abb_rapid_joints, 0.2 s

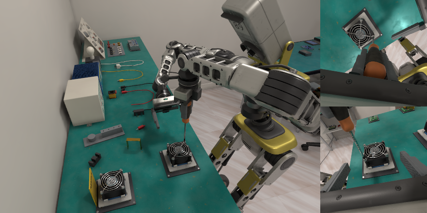R joints 87 68 -103 121 -33 29 -75, 382 -81 125, 11 92 -38, 99 -12 0, 110. L joints 127 13 -102 99 -55 83 25, 353 -11 220, 0 0 -100, -83 -56 -1, 29. Torso joints 367. Base. Camera 649 517 694, -28 -76 -59, -93 37 -3
T_ROB_R: MoveAbsJ [87.1,67.7,-102.6,121.4,-32.8,28.6,-74.6], vmax, fine, tool0;
T_ROB_R: g_MoveTo 110.0;
T_ROB_L: MoveAbsJ [126.9,12.8,-101.8,99.4,-55.0,82.6,24.8], vmax, fine, tool0;
T_ROB_L: g_MoveTo 29.1;
Set_torso [366.8];
Set_base [0.0,0.0,0.0];

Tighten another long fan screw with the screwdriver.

T_ROB_R: MoveAbsJ [87.0,67.6,-102.6,121.3,-32.7,28.6,-74.8], vmax, fine, tool0;
T_ROB_L: MoveAbsJ [122.6,13.5,-97.8,99.5,-58.7,85.7,-1.4], vmax, fine, tool0;
T_ROB_L: g_MoveTo 0.3;
